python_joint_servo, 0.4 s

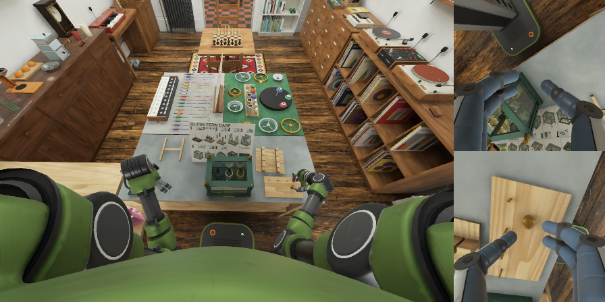R joints 38 -5 92 35 -66 115, 416 -407 77, -1 0 -100, -95 -31 1, 34, tips 0 -26 145, 12 25 146, -12 25 146. L joints 24 -17 140 -8 -100 -155, 307 310 289, -13 -25 -96, 61 74 -28, 30, tips 0 25 146, 12 -23 146, -12 -23 147. Torso joints 816. Base. Camera 99 3 986, 51 3 -86, 5 -100 0
right.servo_j([0.658, -0.094, 1.600, 0.618, -1.155, 2.012])
right.gripper.move(0.034)
right.move_thumb(0.000, -0.026, 0.145)
right.move_index(0.012, 0.025, 0.146)
right.move_middle(-0.012, 0.025, 0.146)
left.servo_j([0.413, -0.305, 2.448, -0.145, -1.745, -2.700])
left.gripper.move(0.030)
left.move_thumb(0.000, 0.025, 0.146)
left.move_index(0.012, -0.023, 0.146)
left.move_middle(-0.012, -0.023, 0.147)
torso.move(0.816)
base.move(0.000, 0.000, 0.000)

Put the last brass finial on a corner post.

right.servo_j([0.658, -0.061, 1.428, 0.667, -1.040, 1.915])
right.move_thumb(0.000, -0.026, 0.146)
left.move_index(0.012, -0.022, 0.146)
left.move_middle(-0.012, -0.024, 0.147)
